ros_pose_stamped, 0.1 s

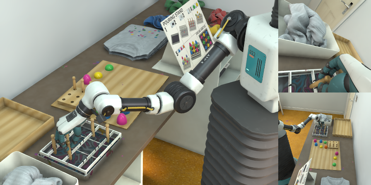R 687 -207 87, 8 -5 -100, 100 -4 8, 5, tips 15 36 124, 24 55 125, 5 57 125, -10 43 56, -22 42 51. Base. Camera 921 855 1025, -36 -75 -56, -90 43 0
pose: {position: {x: 0.6868, y: -0.2068, z: 0.0872}, orientation: {x: 0.721, y: 0.691, z: 0.012, w: 0.045}}
gripper: {position: 0.0054}
thumb: {thumb_x: 0.0150, thumb_y: 0.0357, thumb_z: 0.1238}
index: {index_x: 0.0244, index_y: 0.0552, index_z: 0.1251}
middle: {middle_x: 0.0054, middle_y: 0.0569, middle_z: 0.1254}
ring: {ring_x: -0.0099, ring_y: 0.0430, ring_z: 0.0556}
little: {little_x: -0.0218, little_y: 0.0420, little_z: 0.0506}
base: {forward: 0.0000, left: 0.0000, turn_left: 0.000}

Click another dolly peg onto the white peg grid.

pose: {position: {x: 0.6863, y: -0.2077, z: 0.1041}, orientation: {x: 0.721, y: 0.691, z: 0.010, w: 0.045}}
gripper: {position: 0.0165}
thumb: {thumb_x: 0.0150, thumb_y: 0.0282, thumb_z: 0.1237}
index: {index_x: 0.0244, index_y: 0.0638, index_z: 0.1250}
middle: {middle_x: 0.0054, middle_y: 0.0644, middle_z: 0.1253}
ring: {ring_x: -0.0100, ring_y: 0.0421, ring_z: 0.0575}
little: {little_x: -0.0216, little_y: 0.0410, little_z: 0.0525}
